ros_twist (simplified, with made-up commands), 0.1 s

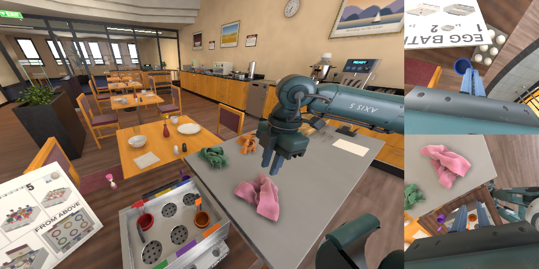R 321 -306 314, -1 0 -100, -100 3 1, 22. L 453 677 268, 4 21 -98, -38 90 18, 3. Base. Camera 115 -31 582, 82 -29 -49, -33 -94 0

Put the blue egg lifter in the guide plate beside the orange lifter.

right_twist: {linear: {x: 0.000, y: 0.000, z: 0.000}, angular: {x: 0.00, y: 0.00, z: 0.00}}
right_gripper: {position: 0.022}
left_twist: {linear: {x: 0.000, y: 0.000, z: 0.000}, angular: {x: 0.00, y: 0.00, z: 0.00}}
left_gripper: {position: 0.000}
cmd_vel: {linear: {x: -0.042, y: -0.033}, angular: {z: -0.30}}
